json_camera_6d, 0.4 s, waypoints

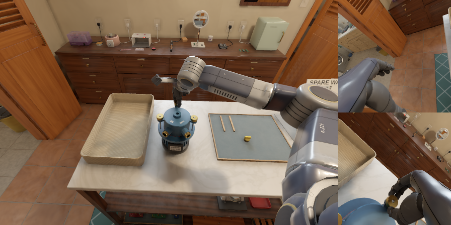R 36 -45 666, -1 71 70, -10 -70 71, 18, tips 11 29 123, 23 61 126, 7 62 125, -10 43 56, -22 42 51. L -495 107 359, -1 71 70, 53 60 -60, 96, tips 15 12 123, 21 -106 124, 4 -106 125, -13 -107 122, -28 -104 102. Base. Head -12 45. Camera 639, 1 -71 -70
{"right": {"position": [0.036, -0.045, 0.666], "rotation": [-0.995, 0.063, -0.079, -0.100, -0.699, 0.708], "gripper": 0.018, "thumb": [0.011, 0.029, 0.123], "index": [0.023, 0.061, 0.126], "middle": [0.007, 0.062, 0.125], "ring": [-0.010, 0.043, 0.056], "little": [-0.022, 0.042, 0.051]}, "left": {"position": [-0.495, 0.107, 0.359], "rotation": [0.846, -0.369, 0.385, 0.533, 0.601, -0.596], "gripper": 0.096, "thumb": [0.015, 0.012, 0.123], "index": [0.021, -0.106, 0.124], "middle": [0.004, -0.106, 0.125], "ring": [-0.013, -0.107, 0.122], "little": [-0.028, -0.104, 0.102]}, "base": [0.000, 0.000, 0.000], "head": [-0.207, 0.787]}

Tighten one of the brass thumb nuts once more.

{"right": {"position": [0.035, -0.044, 0.666], "rotation": [-1.000, -0.021, 0.008, 0.021, -0.703, 0.711], "gripper": 0.003, "thumb": [0.024, 0.060, 0.110], "index": [0.020, 0.043, 0.118], "middle": [0.006, 0.046, 0.118], "ring": [-0.011, 0.043, 0.056], "little": [-0.021, 0.041, 0.052]}, "left": {"position": [-0.495, 0.107, 0.359], "rotation": [0.846, -0.368, 0.385, 0.533, 0.601, -0.596], "gripper": 0.096, "thumb": [0.015, 0.012, 0.123], "index": [0.021, -0.106, 0.124], "middle": [0.004, -0.106, 0.125], "ring": [-0.013, -0.107, 0.122], "little": [-0.028, -0.104, 0.102]}, "base": [0.000, 0.000, 0.000], "head": [-0.208, 0.787]}
